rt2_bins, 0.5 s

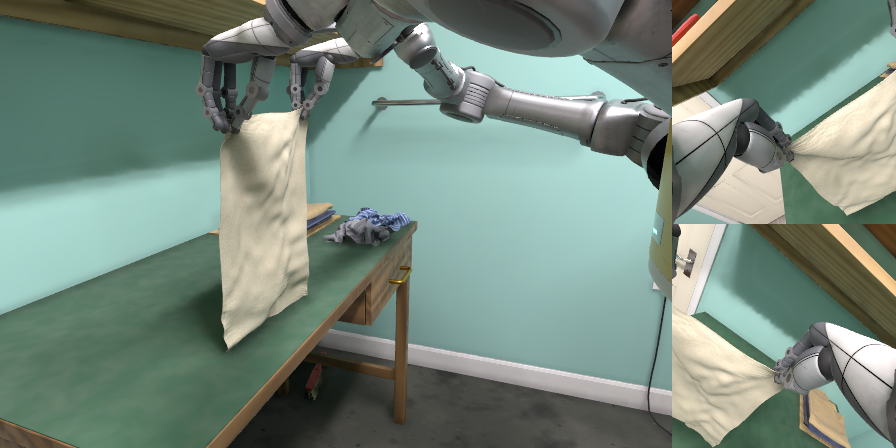R 716 -15 1172, 30 1 -95, 95 4 31, 0, tips 18 48 133, 27 54 136, 6 50 135, -11 51 131. L 715 209 1159, 31 -1 -95, -95 3 -31, 0, tips 18 -45 134, 26 -56 136, 7 -53 136, -11 -51 131. Base. Camera 340 742 1171, 37 -90 -25, -93 -38 -1

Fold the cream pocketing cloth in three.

0 102 129 111 129 138 128 254 128 128 128 128 128 128 128 128 128 128 128 128 102 128 111 128 136 128 255 128 128 128 128 128 128 128 128 128 128 128 128 128 128 128
